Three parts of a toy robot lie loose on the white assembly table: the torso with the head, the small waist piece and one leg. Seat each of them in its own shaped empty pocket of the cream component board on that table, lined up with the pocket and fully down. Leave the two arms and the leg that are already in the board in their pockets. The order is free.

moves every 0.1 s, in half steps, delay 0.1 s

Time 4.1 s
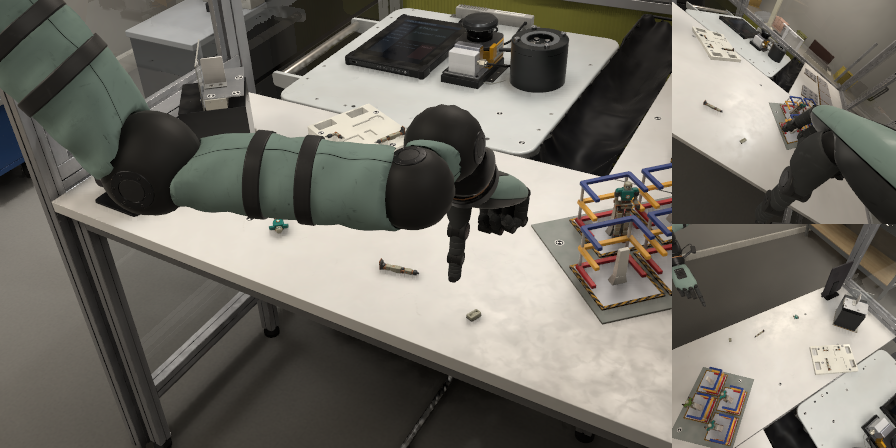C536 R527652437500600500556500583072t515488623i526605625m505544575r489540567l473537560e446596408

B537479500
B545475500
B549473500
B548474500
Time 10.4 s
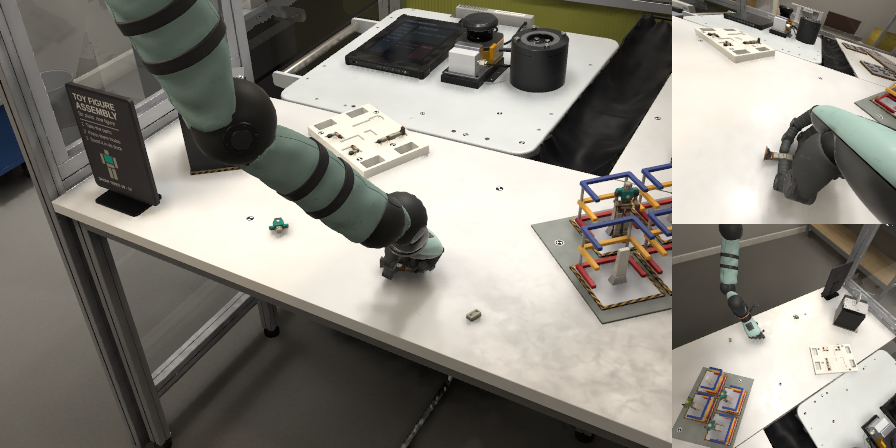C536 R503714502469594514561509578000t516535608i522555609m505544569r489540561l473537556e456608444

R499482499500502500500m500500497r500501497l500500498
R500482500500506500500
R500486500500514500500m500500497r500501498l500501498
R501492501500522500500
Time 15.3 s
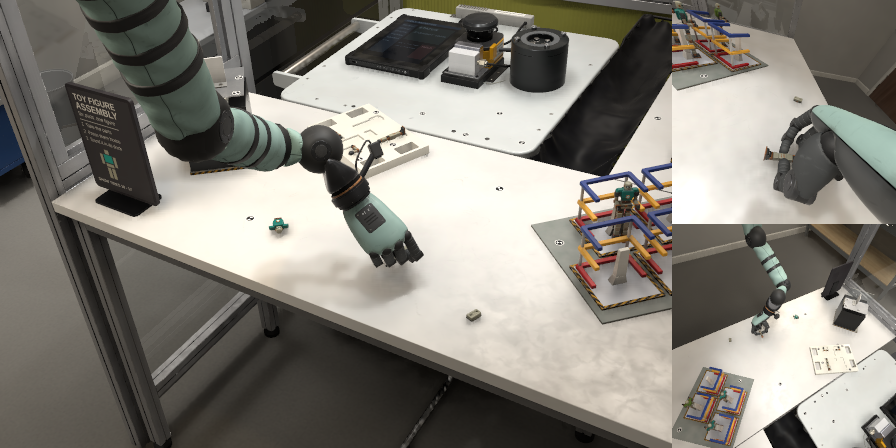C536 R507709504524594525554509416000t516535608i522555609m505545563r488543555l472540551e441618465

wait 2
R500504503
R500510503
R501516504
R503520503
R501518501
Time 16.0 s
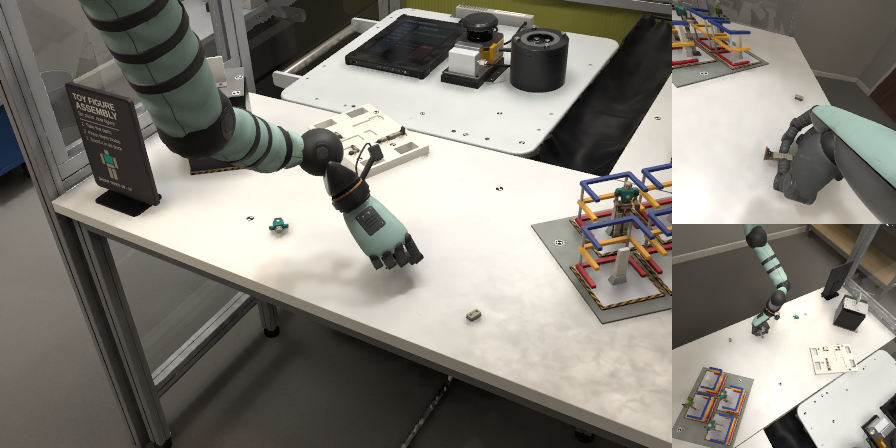C536 R507712505524594525554509416000t516535608i522555609m505545563r488543555l472540551e442617468

R499516499
R499510501
R501506501
R500504500
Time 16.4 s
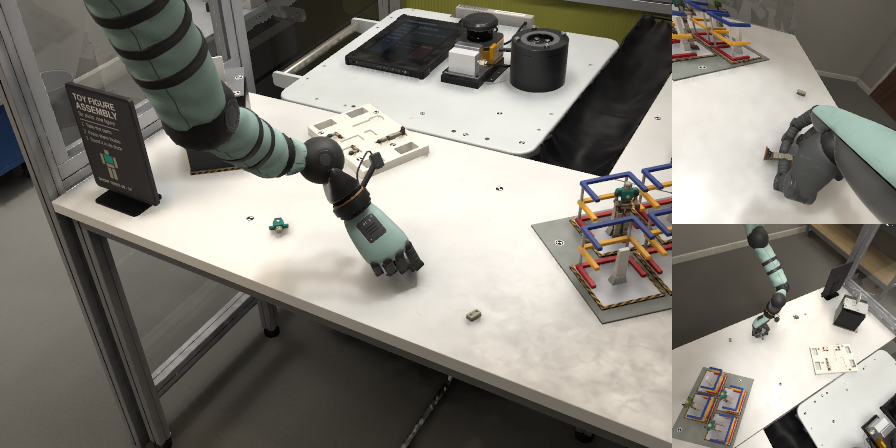C536 R507715505524594525554509416000t516535608i522555609m505545563r488543555l472540551e443616470

hold
hold
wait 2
R499500499
hold
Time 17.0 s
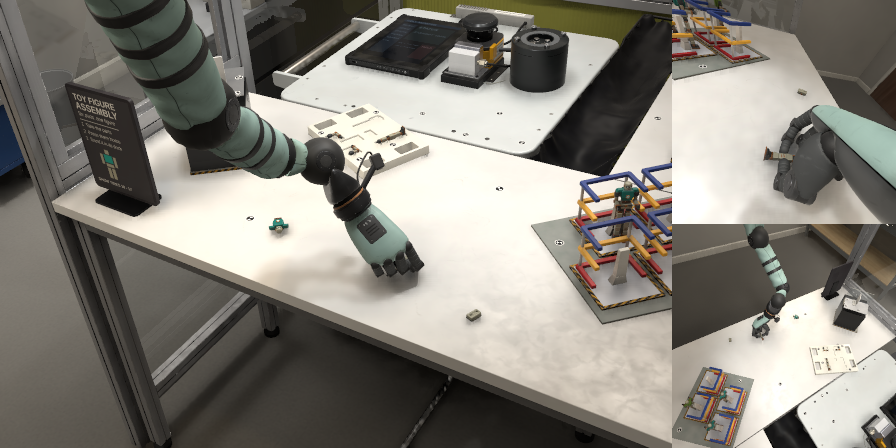C536 R507715505524594525554509416000t516535608i522555609m505545563r488543555l472540551e443616469

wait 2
Rt501503499i500497498
Rt500499500i500499500
Ri500501500
Rt500499500
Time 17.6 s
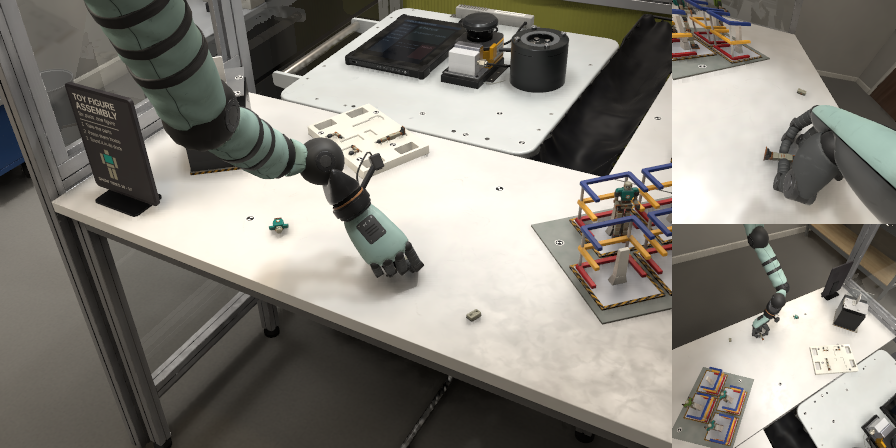C536 R507715505524594525554509416001t515534608i522555609m505545563r488543555l472540551e443616469

Rt500499500i500502500
R500498500
R500494500t500496500i500504500
R500488500t500497500i500505500m500499503r500499503l500499502
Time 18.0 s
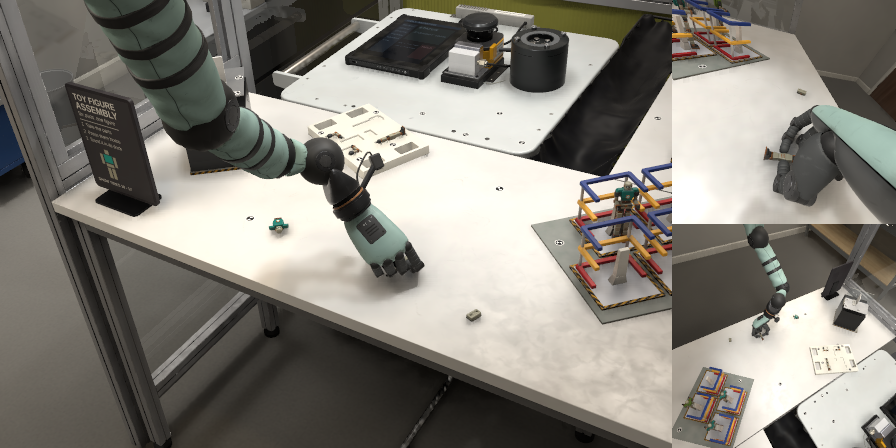C536 R507715505524594525554509416004t515533608i522557609m505545563r488543555l472540551e443616469

R500478500m500499506r500499505l501498505
R500470500m500500506r500499505l501498505
R500472500m500500506r500499505l500499505
R500478500m500500505r500499505l500500504
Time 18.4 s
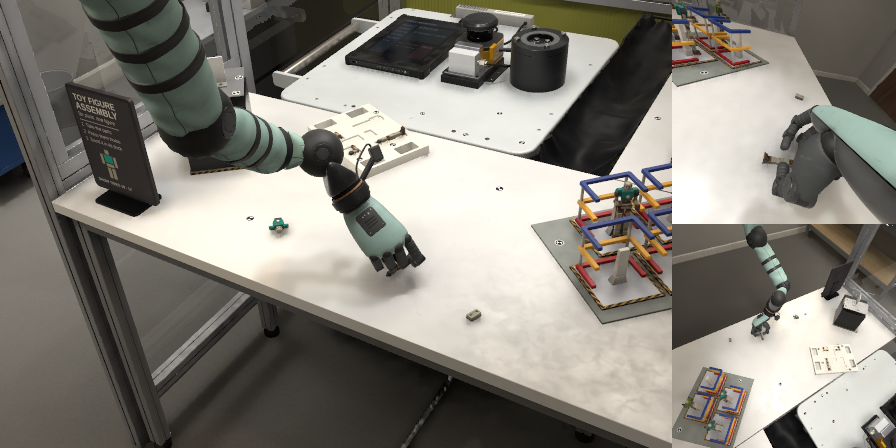C536 R507710505524594525554509416008t515530608i522562609m505544569r488542560l473538556e441618466

R500486500m500499504r500499504l500500503
R500494500r500499503
hold
Rm500500501
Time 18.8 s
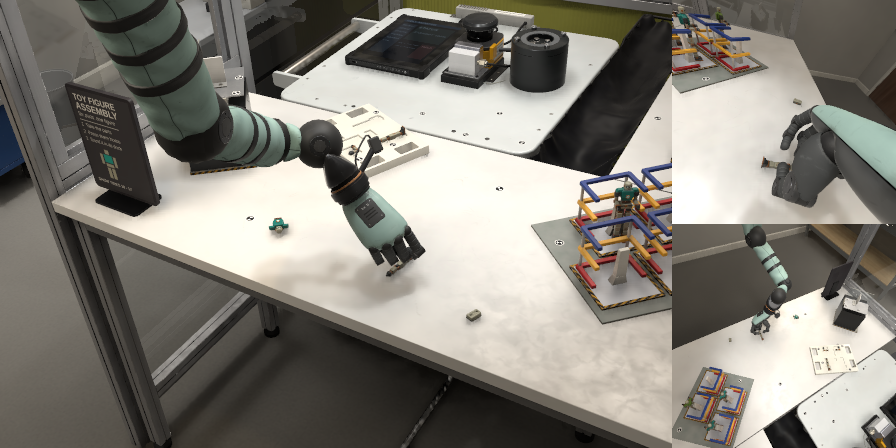C536 R507707505524594525554509416008t515530608i522562609m505543574r489540566l473538559e441618465

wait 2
R501498501499494501500t500497500i500503500
R501498499499488501500
R501498499497482503500
R500498497494476503500
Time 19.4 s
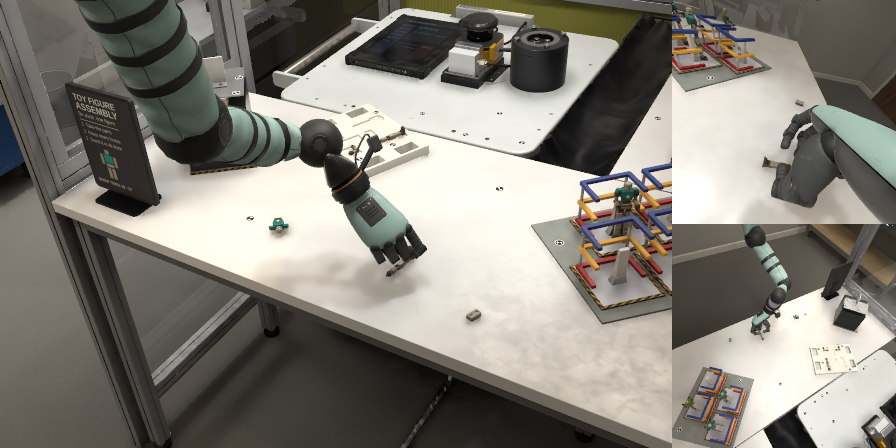C536 R507707505521594525559509420011t515528608i523565609m505543574r489540566l473538559e440619462

R503494500494470503500
R503496497496466504500
R503496497494466503500
R501494499493464504500
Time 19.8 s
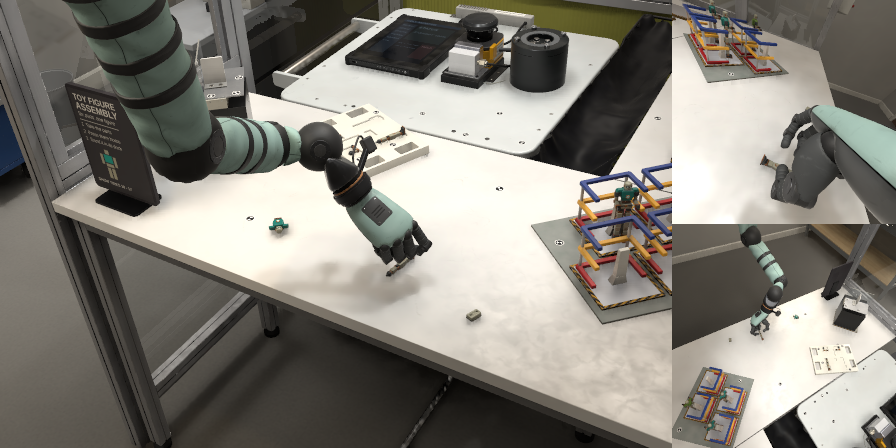C536 R507706505512596525576507435012t515527608i523565609m505543574r489540566l473538559e438621454

R501494501493464504500
R501496499493466501500
R501496499493466501500
R503496500493464501500
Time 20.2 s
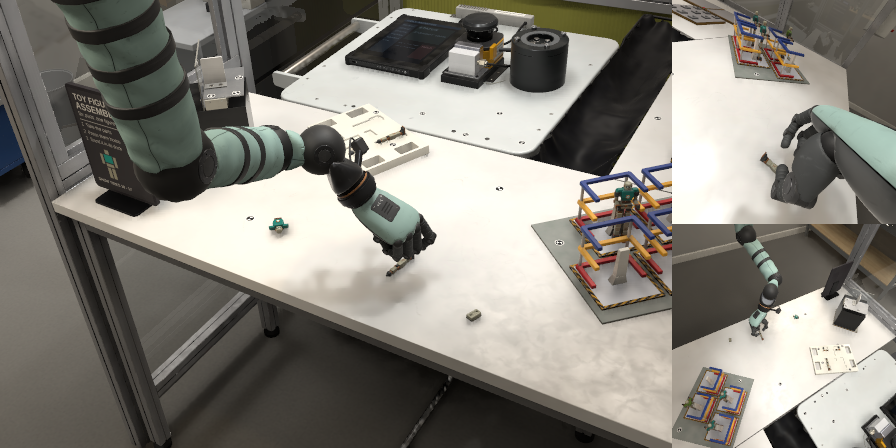C536 R507705504504598521590505458012t515527608i523565609m505543574r489540566l473538559e436622447

R501496501494464500500
R500496500494466500500
R501496499492466500500
R501496501493464498500
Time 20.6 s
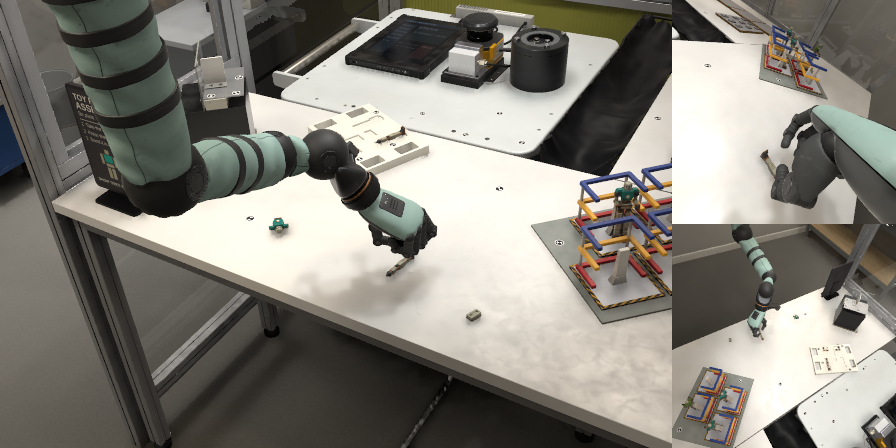C536 R507704504499599516599504484012t515527608i523565609m505543574r489540566l473538559e434623441

R500496500493464498500
R500496497493466498500
R501496501495466497500
R500498500495466497500
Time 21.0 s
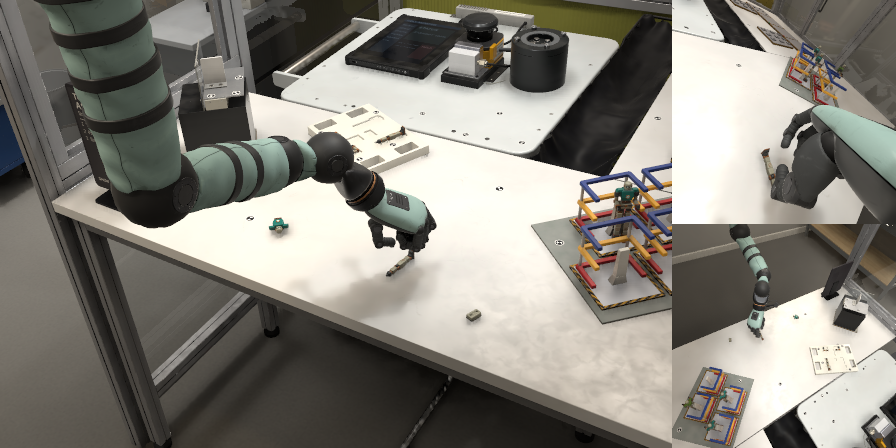C536 R507703504497600509599502511012t515527608i523565609m505543574r489540566l473538559e432623437

R500498500493466495500
R500498500493464495500
R500498500495464497500
R500498500495466497500
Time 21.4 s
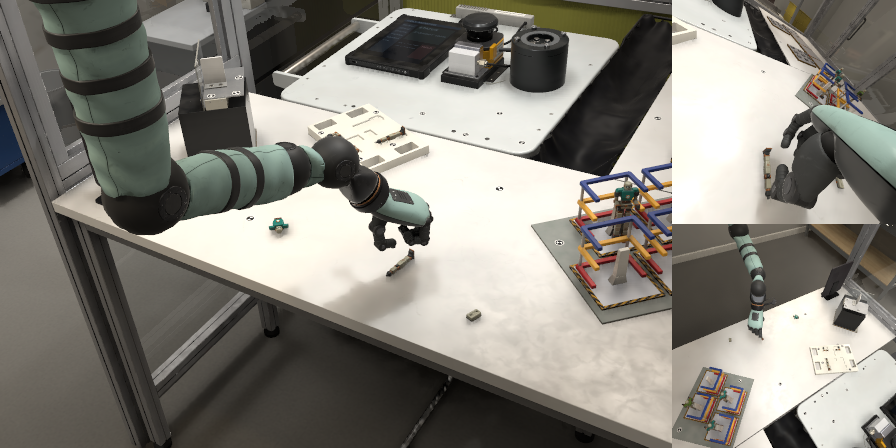C536 R507703504498600502591501541012t515527608i523565609m505543574r489540566l473538559e430623434

R499498499495466494500
R499498499495466494500
R499498499495466494500
R501496501497464494500
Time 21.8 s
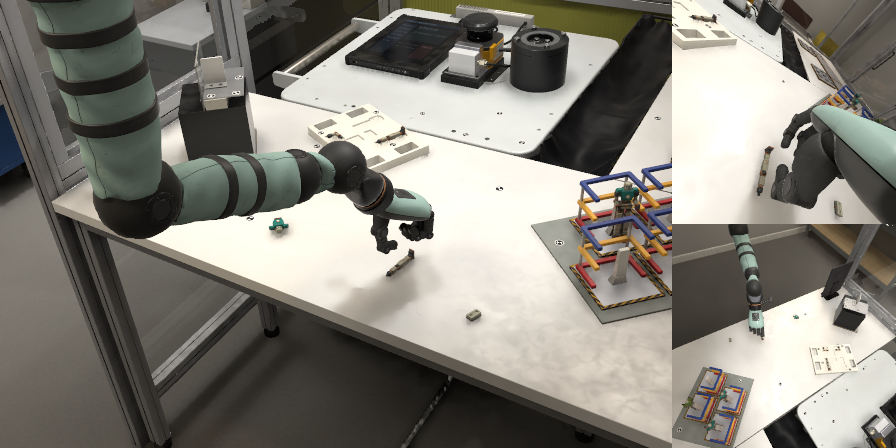C536 R507702503502600498579500561012t515527608i523565609m505543574r489540566l473538559e429623434

R500498500497464494500
R500498497496466493500
R499498499496466493500
R499500499499466493500
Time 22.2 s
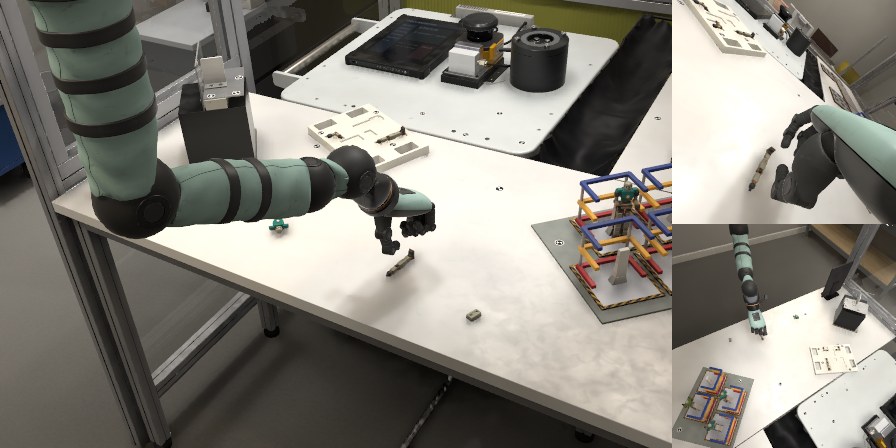C536 R507702503508600496560498580012t515527608i523565609m505543574r489540566l473538559e428623434

R500500500499464493500
R499500499499464493500
R500500497499466493500
R499500496500466494500
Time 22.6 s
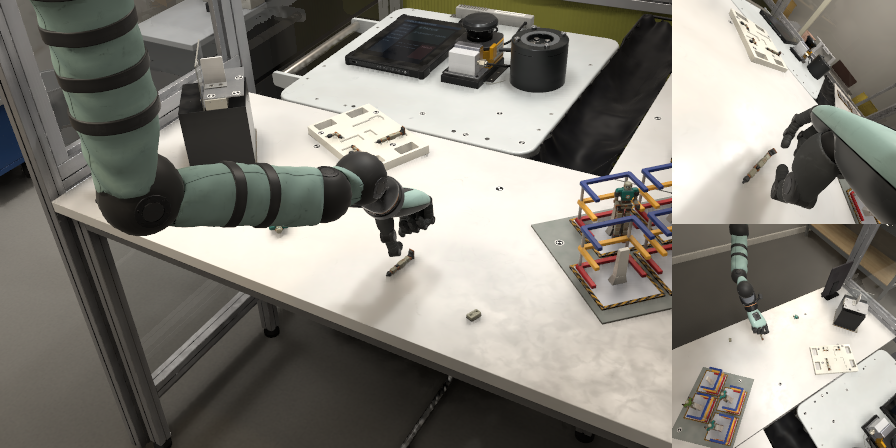C536 R507702503515599498535496593012t515527608i523565609m505543574r489540566l473538559e430623436

R499500499500466494500
R500500497499466493500
R499500499502464493500
R501500499502464493500
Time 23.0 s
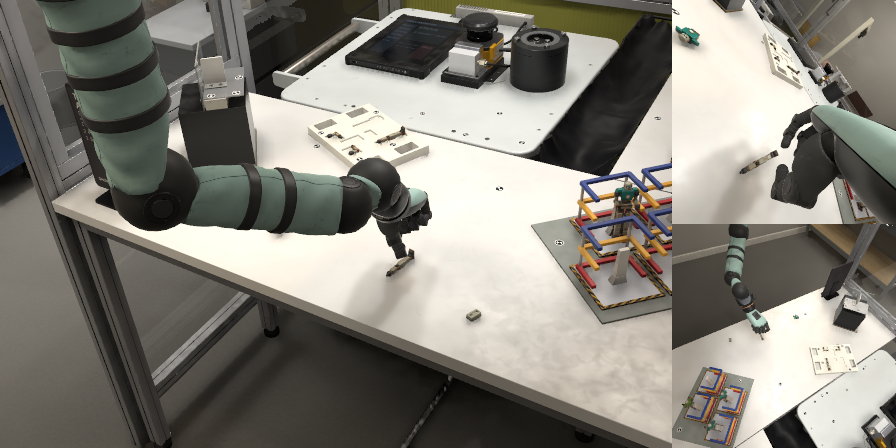C536 R507702503521598503509495599012t515527608i523565609m505543574r489540566l473538559e435623438

R500500497502466493500
R500500497503466495500
R500502497503464495500
R502502496503464495500
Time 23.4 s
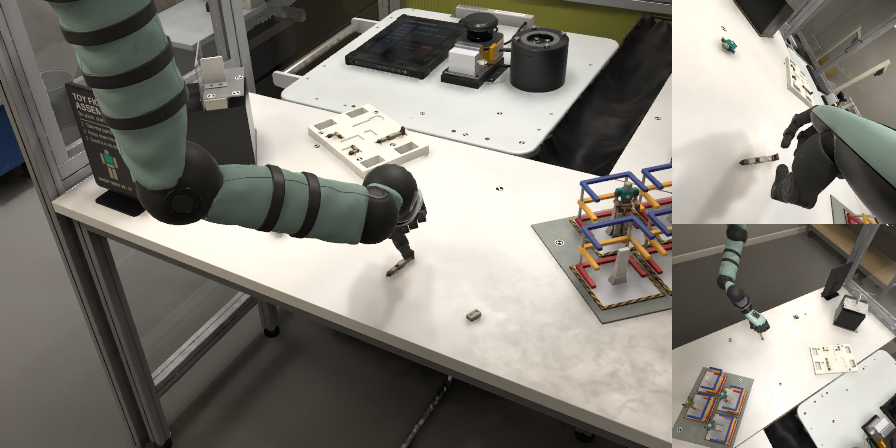C536 R507702503524596512481493598012t515527608i523565609m505543574r489540566l473538559e444622439

R499502496503466495500
R500500497503466495500
R501500499504470496500
R503500497503478497500
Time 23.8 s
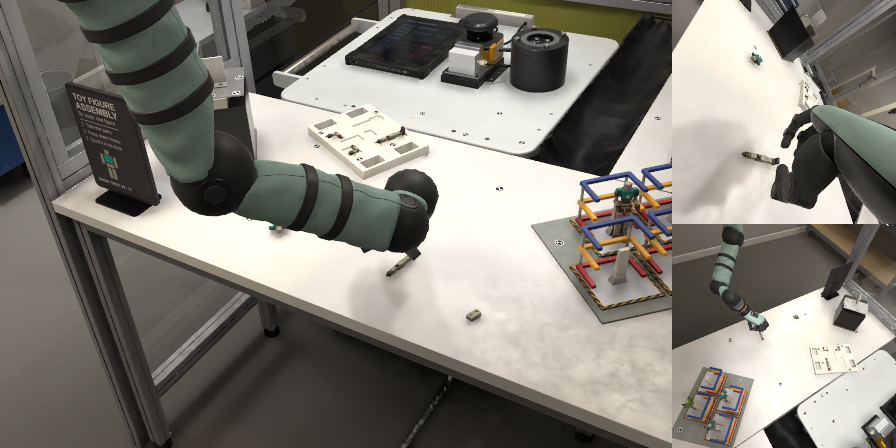C536 R507702502525595521456492589012t515527608i523565609m505543574r489540566l473538559e454620440

R499502499501486499500
R499502501500492500500
R501500499500496500500
hold
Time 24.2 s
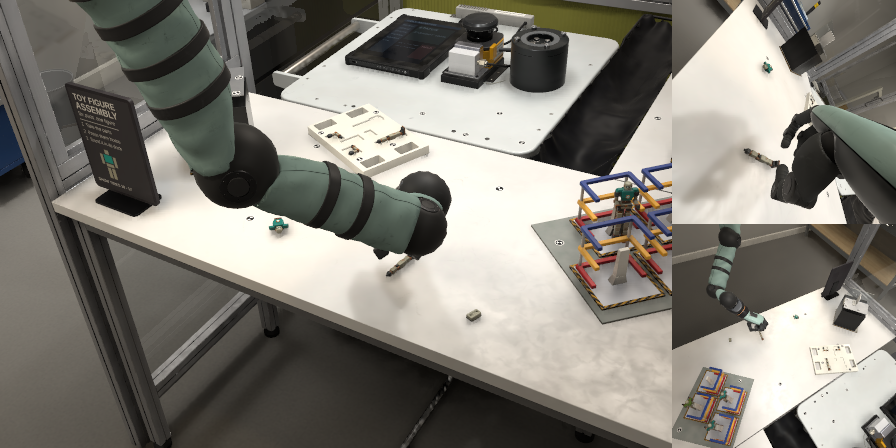C536 R507702502524594524447491584012t515527608i523565609m505543574r489540566l473538559e458619440

hold
hold
hold
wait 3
R498508507
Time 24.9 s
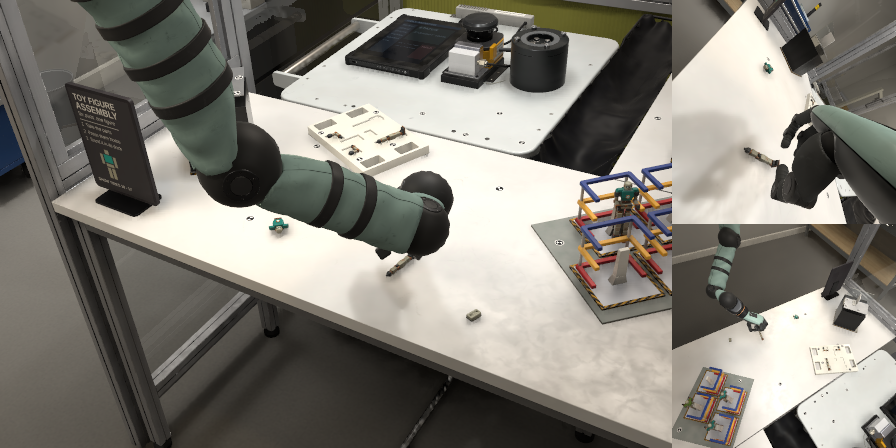C536 R507702502524594525447491584012t515527608i523565609m505543574r489540566l473538559e458619440

R499516514
R499524520500498500500
R499528520
R499530517
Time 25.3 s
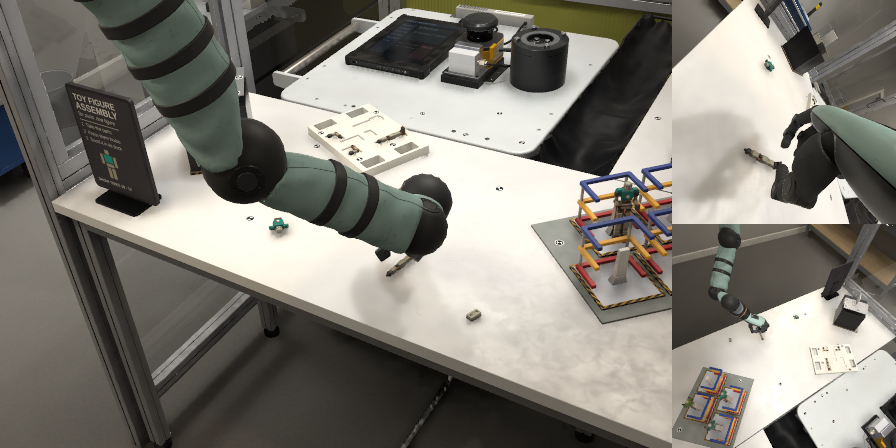C536 R507706505523594525446491584012t515527608i523565609m505543574r489540566l473538559e461618442

R498530513t500502500i500499500
R500526506t501503500i500498500
R500524500t500501500i500499500
R500518500t500504500i500497500
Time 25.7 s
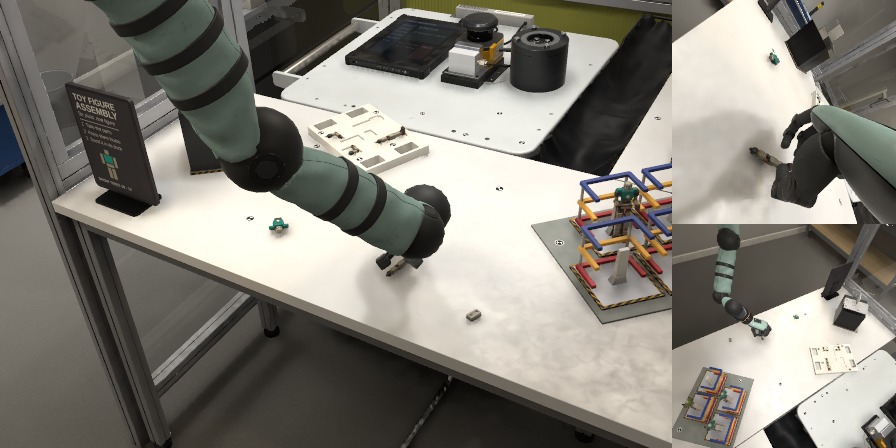C536 R507713507523594525446491584009t516529608i522564609m505543574r489540566l473538559e466616444

R501510501i500496500
R500504500i500496500
Rt500502500i500496500
Rt500502500i500496500
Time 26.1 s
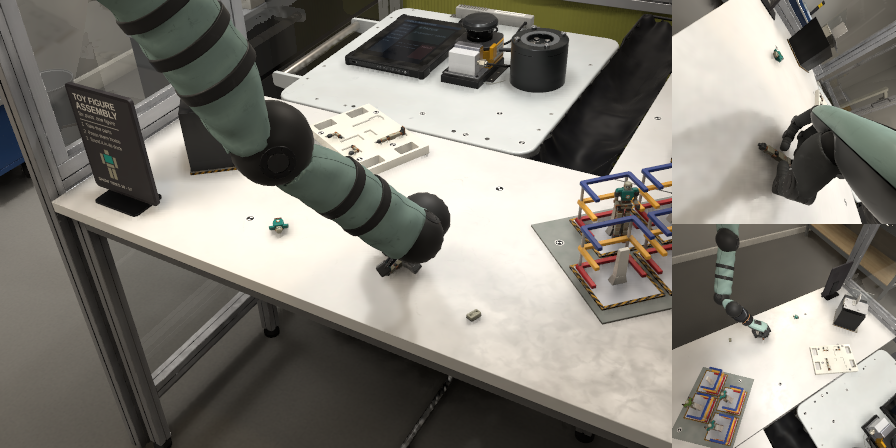C536 R507715507523594525446491584004t515532608i522560609m505543574r489540566l473538559e468615445

Rt500503500i500496500
Rt500503500i500495500
Rt500499500i500500501
Rt501501499i500499499m500500499
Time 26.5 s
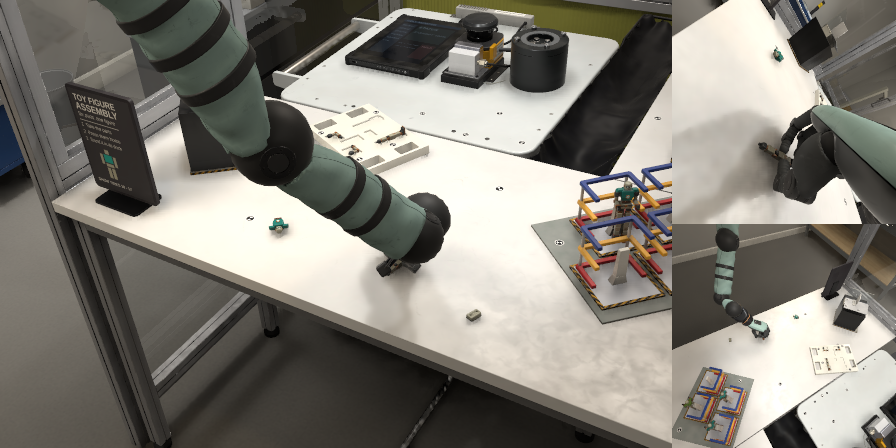C536 R507714507523594525446491584000t515534608i522555610m505543574r489540566l473538559e467615445

Rt501504498i500496497m500500497r500500497l500500498
Rt501506497i500494496
R500494500i500495497m500500497r500500497l500500497
R500486500t501506498i500494497m500500497r500500497
